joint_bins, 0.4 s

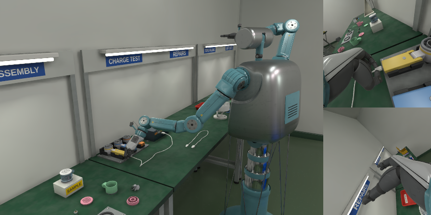R joints 8 146 32 132 -124 77 19, 464 -280 682, 99 15 4, 15 -99 0, 96, tips 15 -12 123, 21 106 124, 4 106 125. L joints 30 25 19 60 -22 -78 100, 454 629 22, 30 9 -95, 46 -89 6, 0, tips 15 -37 105, 19 -56 108, 7 -45 63. Torso joints 360. Base. Camera -622 1307 656, 73 -63 -26, -66 -75 -2

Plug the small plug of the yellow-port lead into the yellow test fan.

128 128 128 128 128 128 128 255 128 128 128 128 128 128 128 128 128 145 131 124 105 126 120 124 0 128 128 128 128 128 128 128 128 128 128 128 128 128
